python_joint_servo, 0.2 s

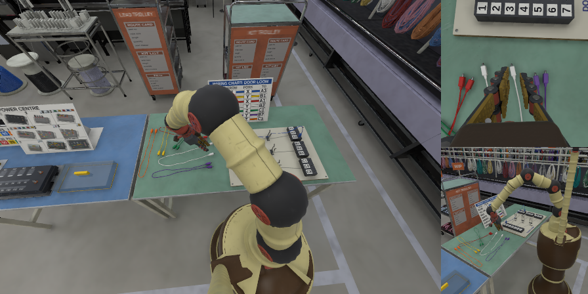R joints -28 21 34 84 -27 57 139, 554 153 109, -2 -44 -90, -100 5 0, 19. Torso joints 277. Base. Head -13 57. Camera 47 180 894, 52 -12 -84, -22 -98 0
arm.servo_j([-0.481, 0.374, 0.599, 1.459, -0.473, 1.003, 2.419])
arm.gripper.move(0.019)
torso.move(0.277)
base.move(0.000, 0.000, 0.000)
head.move(-0.219, 0.999)

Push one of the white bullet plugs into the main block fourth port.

arm.servo_j([-0.456, 0.397, 0.600, 1.443, -0.467, 1.038, 2.472])
